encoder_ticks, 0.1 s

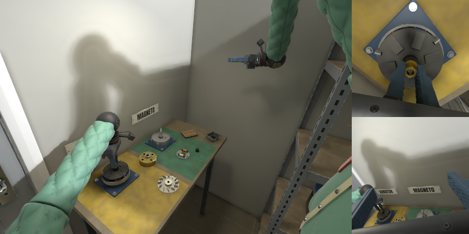R joints 145 -9 131 129 116 105 -133, 663 -411 517, 80 59 -7, 58 -80 -14, 110. L joints 59 39 -62 96 67 -99 96, 819 206 95, 0 0 -100, -73 69 0, 16. Torso joints 743. Base. Camera 232 433 624, 62 -64 -44, -71 -71 4
3702,1944,3539,3518,3369,3242,538,110,2724,2489,1345,3135,2809,919,3136,16,743,0,0,2048

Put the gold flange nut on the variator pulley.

3703,1944,3539,3517,3369,3241,539,110,2746,2498,1310,3133,2828,941,2825,0,742,0,0,2048
